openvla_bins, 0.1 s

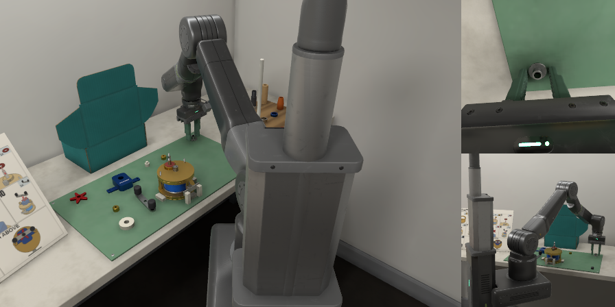R -144 -69 1406, -2 85 53, -65 39 -65, 34. Base. Camera 703, 2 -85 -53

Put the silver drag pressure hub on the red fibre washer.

128 128 129 128 128 128 16 128 128 128
